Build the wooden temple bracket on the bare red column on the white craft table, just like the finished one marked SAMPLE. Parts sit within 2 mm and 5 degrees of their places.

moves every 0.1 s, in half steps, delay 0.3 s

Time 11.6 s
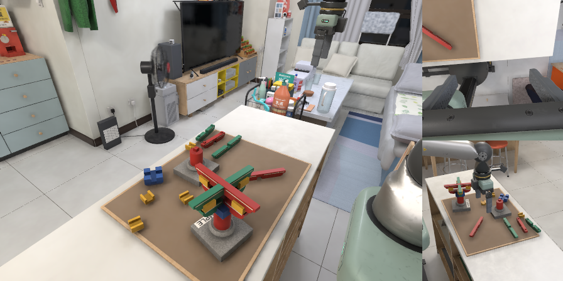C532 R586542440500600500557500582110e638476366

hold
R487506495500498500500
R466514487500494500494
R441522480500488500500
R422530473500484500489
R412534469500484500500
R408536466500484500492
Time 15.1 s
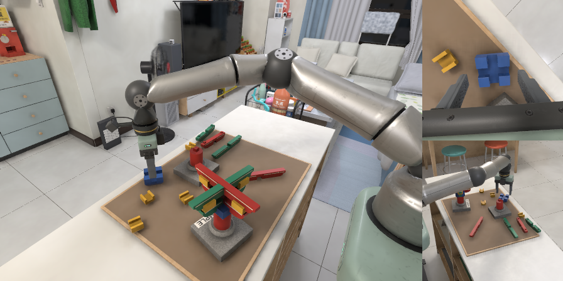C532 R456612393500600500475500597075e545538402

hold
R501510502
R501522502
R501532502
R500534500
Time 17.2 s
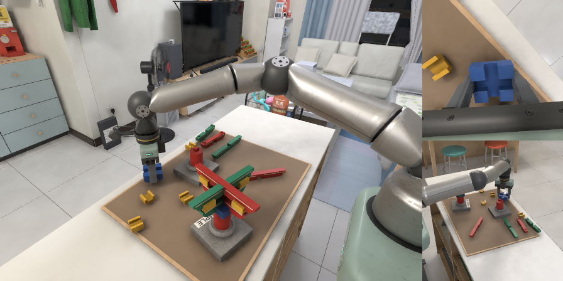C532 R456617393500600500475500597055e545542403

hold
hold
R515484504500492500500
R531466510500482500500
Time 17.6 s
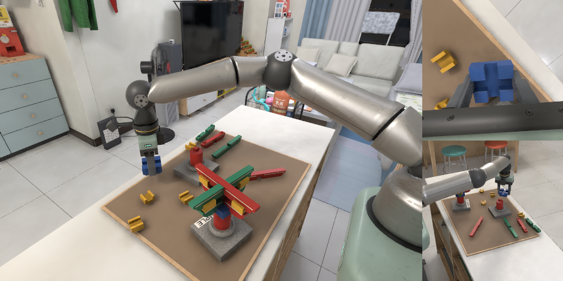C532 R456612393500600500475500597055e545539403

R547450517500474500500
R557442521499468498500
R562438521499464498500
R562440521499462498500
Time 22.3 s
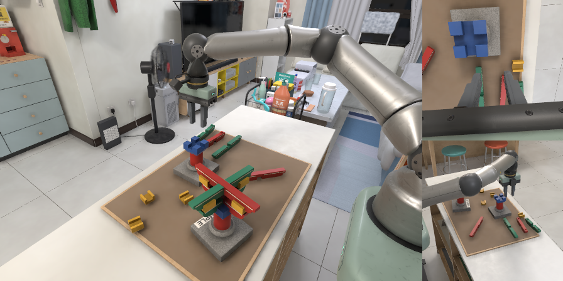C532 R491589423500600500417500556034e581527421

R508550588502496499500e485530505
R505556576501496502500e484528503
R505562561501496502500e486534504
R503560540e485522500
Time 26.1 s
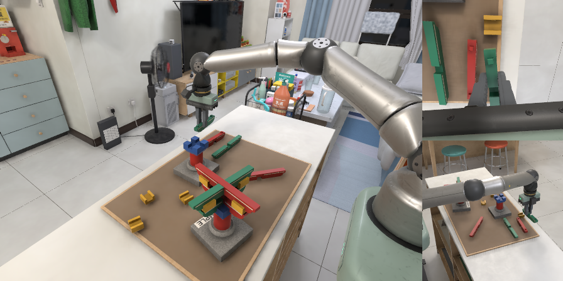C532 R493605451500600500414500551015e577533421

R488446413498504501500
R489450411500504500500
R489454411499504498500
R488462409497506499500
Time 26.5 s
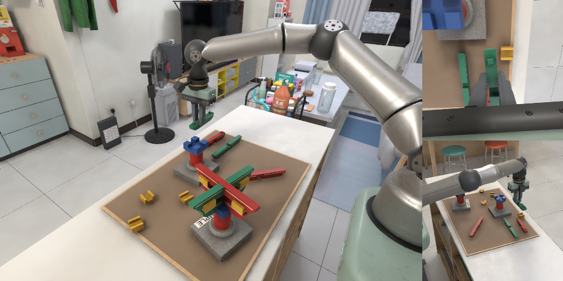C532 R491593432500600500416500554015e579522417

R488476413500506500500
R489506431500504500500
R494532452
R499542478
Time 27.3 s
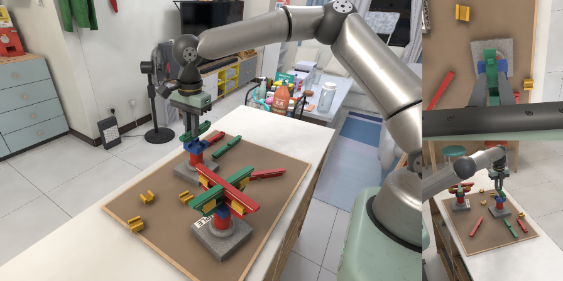C532 R487587401501600500419500559015e575512410

hold
R500504500
R500508500
R498508501
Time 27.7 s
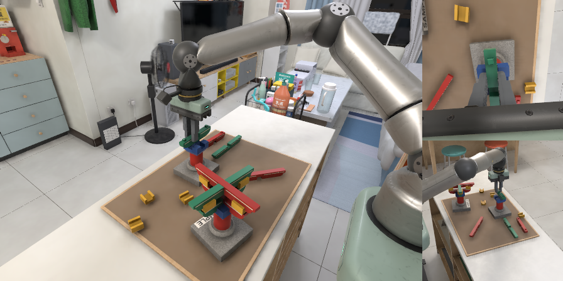C532 R487590400500600500419500559015e575513410

R500508500
R500510500
R501512502
R500510500
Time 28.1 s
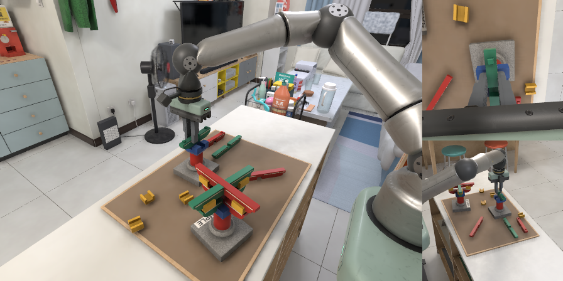C532 R487591400500600500419500559015e574514410

R500508500
R500508500
hold
R500502500
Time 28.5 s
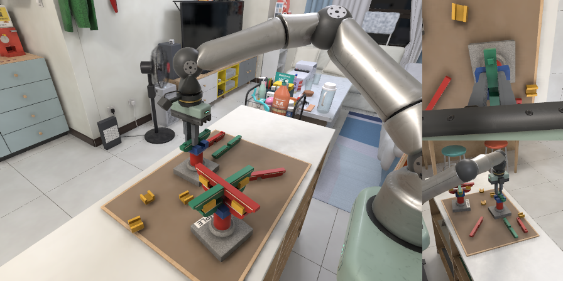C532 R487593401500600500419500559015e574515411

hold
hold
R500502500500500500515
hold
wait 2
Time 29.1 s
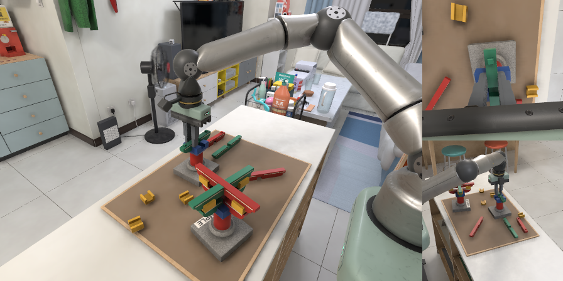C532 R487595400500600500419500559015e574515411

R501488502
R501470508
R508462527500502500500
R518466555500504500503
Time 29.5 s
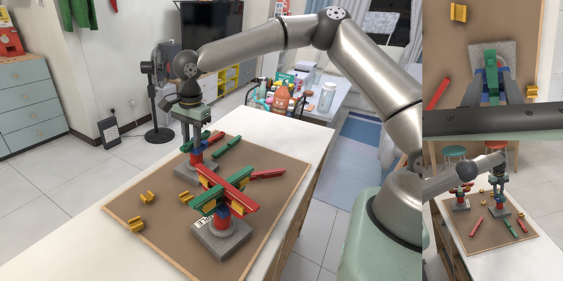C532 R487595400501600500419500559030e574515411

R525476576500504500504
R526490585500504500500
R528502588500504500500
R528510588500506500500e523512516
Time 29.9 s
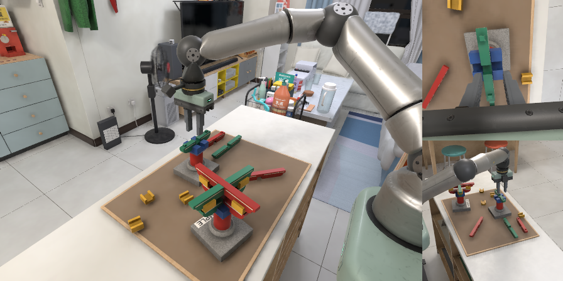C532 R489587409500600500420500561034e577513411

R527522586500506500500
R526534583500504500500
R523548573500504500500
R519562557
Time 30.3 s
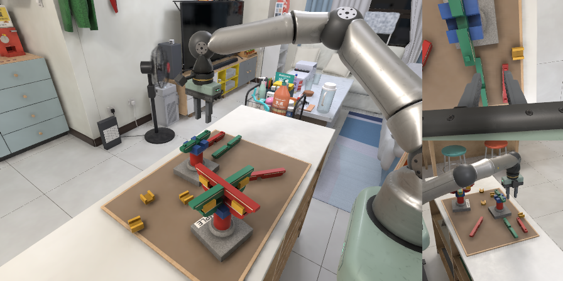C532 R495588429500600500423500564034e583515415

R514574542502502499500
R506576524
R501564508
R501546502
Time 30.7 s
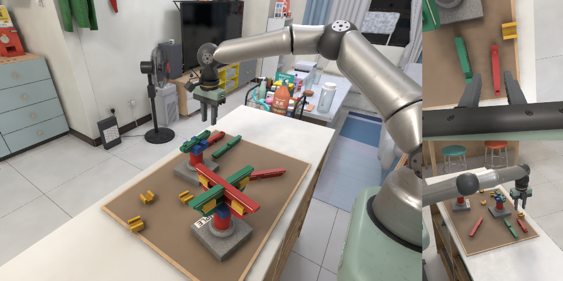C532 R500600444501600499424501565034e586523420

R501526502
R500510500
hold
R500500500
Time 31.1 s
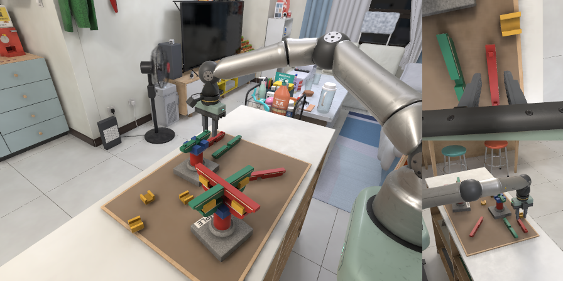C532 R501612446501600500425501566034e585530423

hold
R500504500
R500512500
R499522498
R499530498
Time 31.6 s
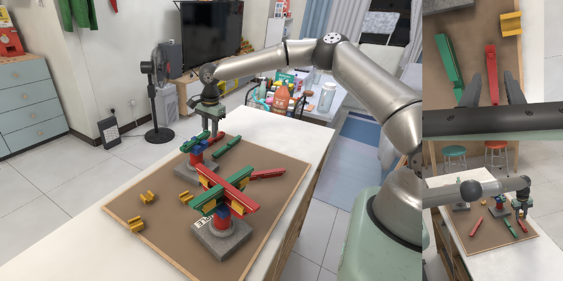C532 R501613446501600500425500566034e585531423

R500528500
R500520500
R500512500
hold
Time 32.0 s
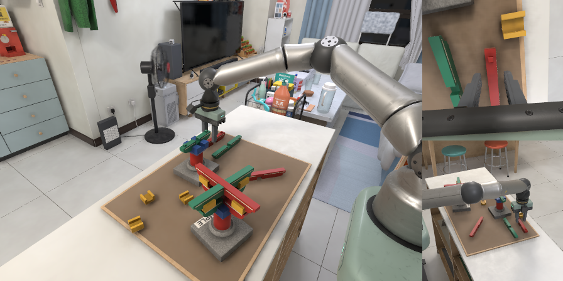C532 R501618446501600500425501566034e584533424

hold
R500500500501500502466
hold
hold
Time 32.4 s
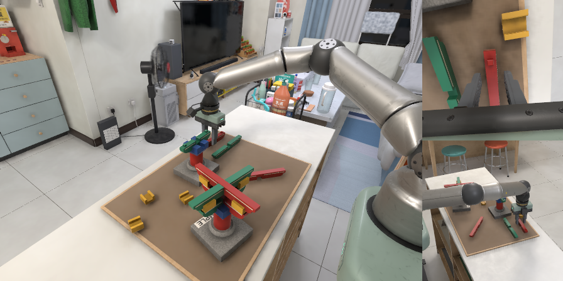C532 R501621446501600500425501566034e584535424

hold
R500496500
R500478500
R500460500
R502456499
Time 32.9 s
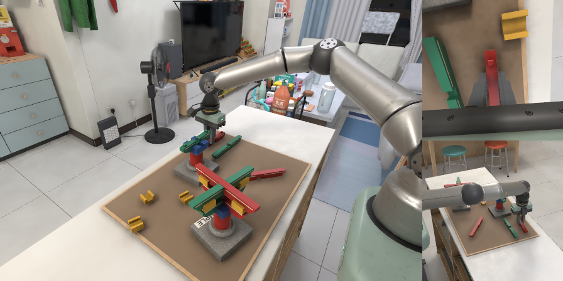C532 R501621446500600500425500566015e584535424

R500460500
R500476500
hold
hold
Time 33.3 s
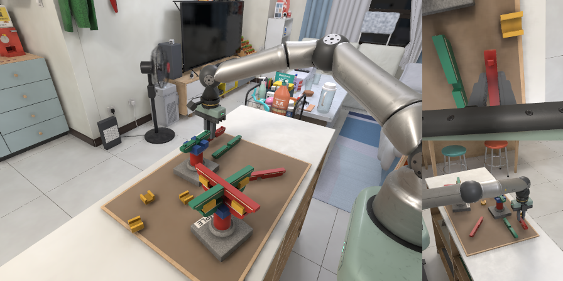C532 R501615446500600500425500566015e585531423

R497492493500508500500
R494482485500516500500
R490472478500524500500
R490468472500532500500
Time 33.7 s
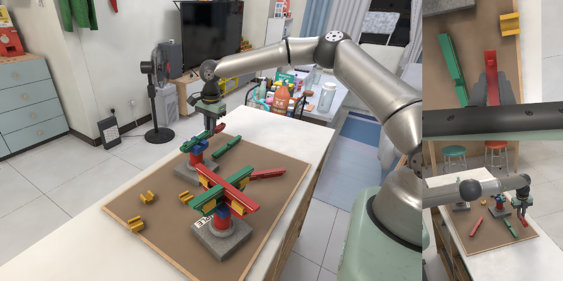C532 R501611446500600500425500566015e586530423

R488466468500534500500
R486464469500534500500
R486464469499534498500
R488466468499534498500
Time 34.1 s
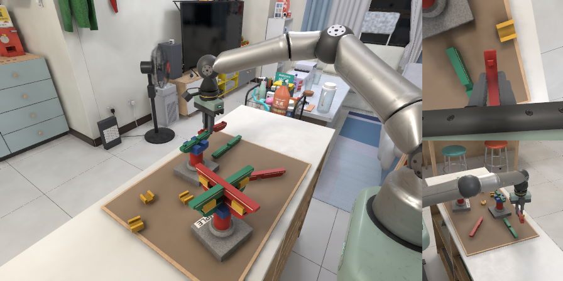C532 R499605441500600500438500578015e585525421

R486466469500536500500
R487466471500536500500e489468476
R486468469498534501500
R486468469498534501500
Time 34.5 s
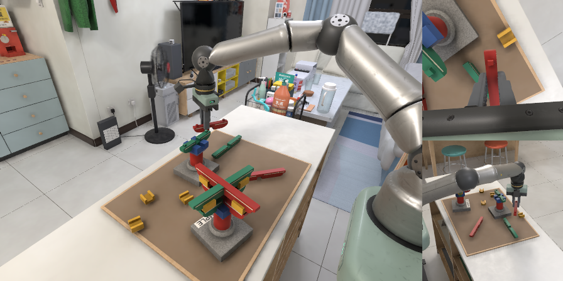C532 R496597434501600500461500592015e582519417

R489470470500534500500
R488470468500534500500
R486470469500534500500
R486472469500534500500
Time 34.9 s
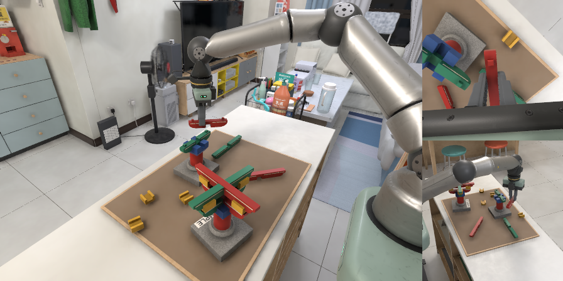C532 R493590427500600500487500599015e580512412

R486474469500534500500
R489476470500534500500
R487478471500534500500
R486482469500534500500
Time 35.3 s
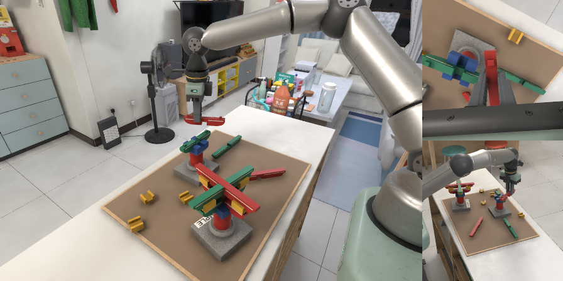C532 R490583420500600500514500599015e578507407

R486490469500534500500
R489500470500532500500
R490516478500526500500
R493532484498518501500
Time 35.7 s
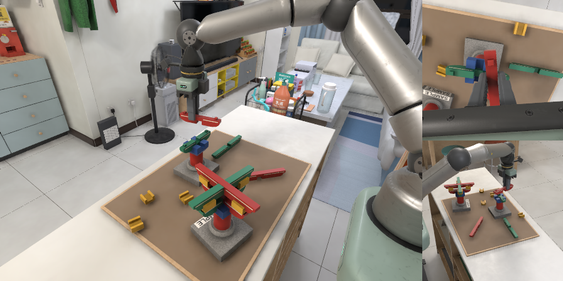C532 R487579413500600500540500592015e576503403

R496540491498510501500
R499534498500504500500e497520517
R500518500e500518515
Re501508506
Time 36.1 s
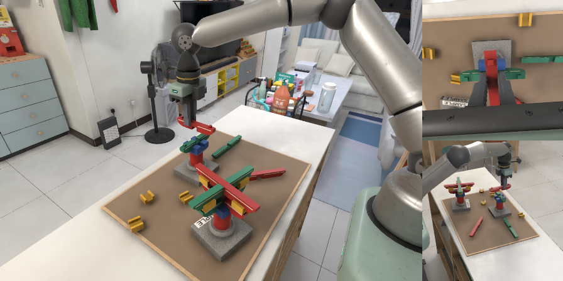C532 R485582408500600500558500582015e573502401

hold
hold
R500504500
R501508502
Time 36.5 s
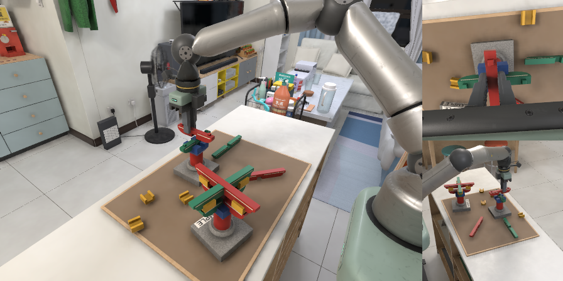C532 R485587408500600500559500581015e572505403

R501510502
R500510500
R500512500
R500514500
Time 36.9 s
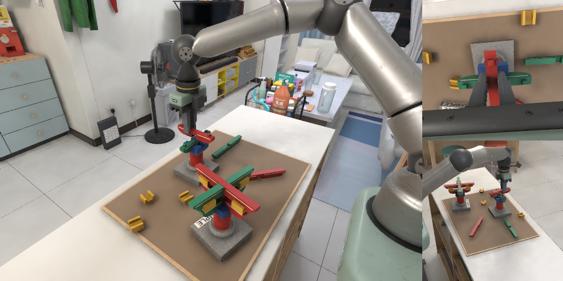C532 R485587408500600500559500581015e572506403

R502514499
R502512499
R500512500
R500512500
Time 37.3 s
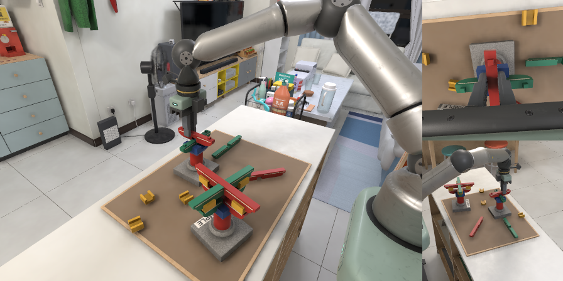C532 R485590408500600500559500581015e572507404

R500512500
R500512500
hold
R500502500
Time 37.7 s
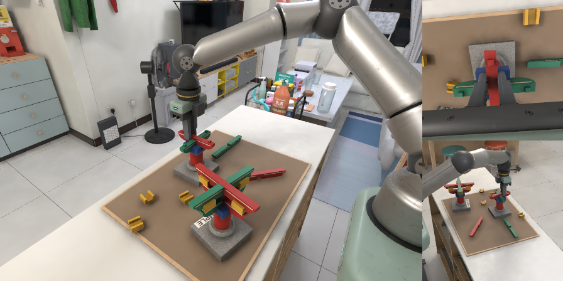C532 R485593408500600500559500581015e572508405

hold
hold
R500502500500500500515
hold
R500500500
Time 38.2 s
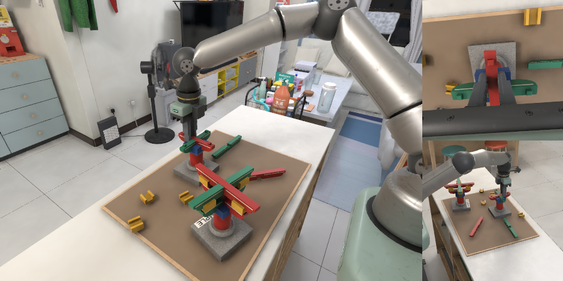C532 R485595408500600500559500581015e571508405

hold
R497490499
R495472493
R483464477500504500508
R465466456500508500500
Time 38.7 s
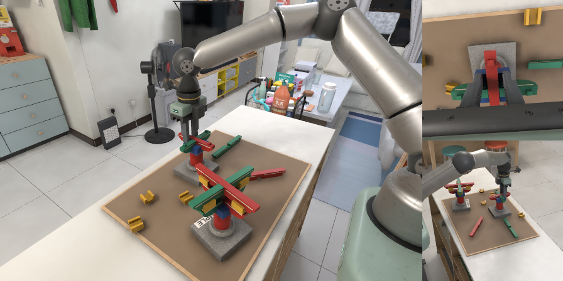C532 R485595408500600500559500581030e571508405

R449478439500510500513
R443490431500512500500e448518481
R442504427500512500500e444526483
R442514427500512500500e441526476
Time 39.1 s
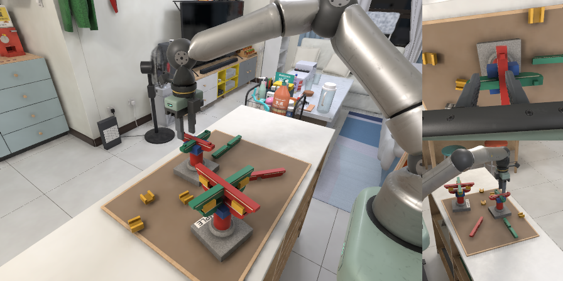C532 R483589404500600500561500579038e569506402

R446524432501512502500e444538483
R452534440501510502500e450568505
R458538449500508500500e453608527
R468542462500506500500e461626535
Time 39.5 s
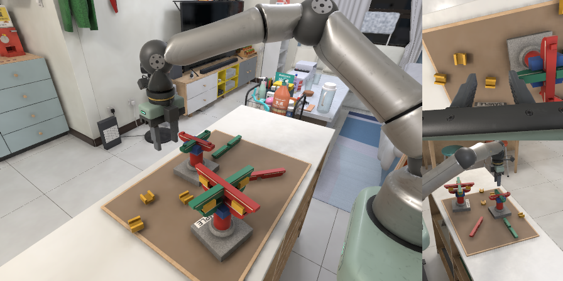C532 R470588389500600500568500574048e556511397

R481540476500504500500e471642534
R491524491501504502500e483618525
R496510502e493556510
hold
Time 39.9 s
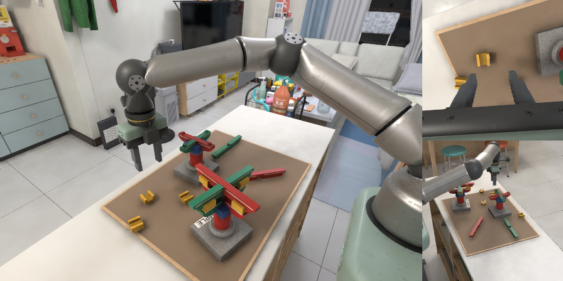C532 R459596375501600500573500568048e546532400

hold
hold
hold
R501500502 B500500501
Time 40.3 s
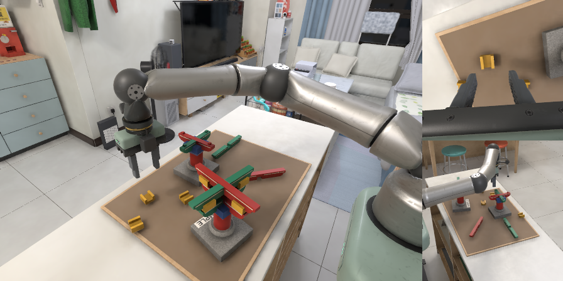C532 R458599374500600500574500567048e543547403

R502500505 B500500502
R503500507500502500500 B500500503
R502500510 B500500504
R503500512500502500500 B500500505
R505500515 B500500507
R505500517500504500500 B500500508
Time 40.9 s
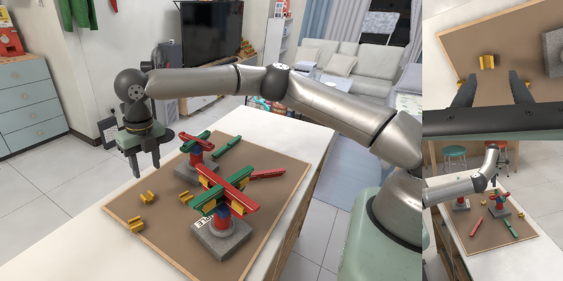C532 R458600374500600500574500567048e544547404

R506500519 B500500509
R506500524500504500500 B500500510
R507500525500504500500 B500500511
R508500527500506500500 B500500512
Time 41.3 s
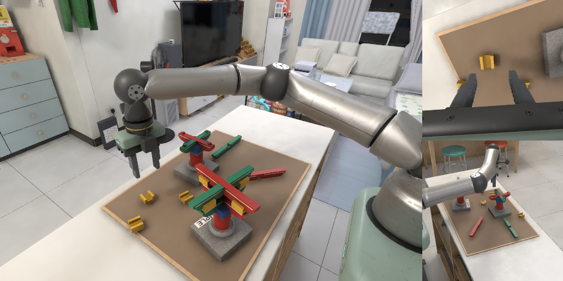C532 R458600374500600500574500567048e544547403

R508500529500506500500 B500500513
R509500531500506500500 B500500514
R510500533500506500500e516508517 B500500515
R512500536500506500500 B500500516
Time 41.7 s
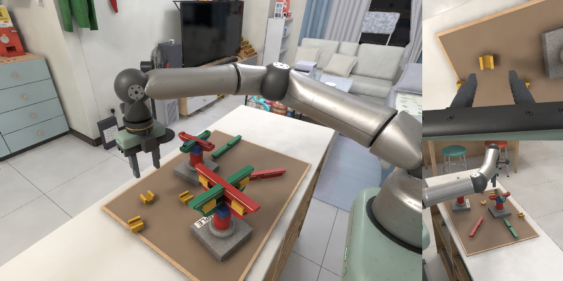C532 R458600374500600500575500567048e544547403

R510500537500506500500 B500500517
R511500539500508500500 B500500518
R511500541500508500500 B500500518
R513500545500508500500 B500500519
